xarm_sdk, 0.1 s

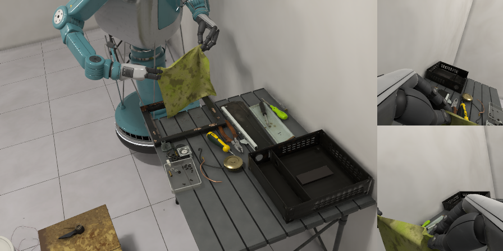R 272 -338 218, 36 79 -49, 93 -34 15, 0, tips 17 41 125, 22 52 126, 4 46 124. L 372 -161 249, -3 -81 -58, -100 4 0, 0, tips 14 -42 124, 22 -51 126, 5 -51 126. Camera 947 -1327 906, -39 68 -62, 90 43 -10
right.set_servo_cartesian([272.5, -337.9, 218.5, 163.6, -59.0, 84.3])
right.set_gripper_position(0)
right.move_thumb(16.7, 41.3, 125.3)
right.move_index(21.8, 52.4, 126.3)
right.move_middle(3.9, 45.7, 124.5)
left.set_servo_cartesian([371.9, -161.3, 248.6, -180.0, -54.5, -92.3])
left.set_gripper_position(0)
left.move_thumb(14.1, -42.4, 124.3)
left.move_index(22.3, -51.3, 125.7)
left.move_middle(5.2, -51.3, 125.6)

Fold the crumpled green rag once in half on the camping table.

right.set_servo_cartesian([288.5, -350.9, 201.1, 163.7, -58.6, 84.2])
right.set_gripper_position(3)
right.move_thumb(19.7, 79.2, 104.0)
right.move_index(18.7, 25.5, 112.0)
right.move_middle(5.4, 35.1, 117.7)
left.set_servo_cartesian([381.7, -171.6, 236.6, -180.3, -55.4, -92.0])
left.move_thumb(20.1, -77.7, 105.3)
left.move_index(18.1, -28.0, 112.5)
left.move_middle(5.0, -38.8, 118.7)
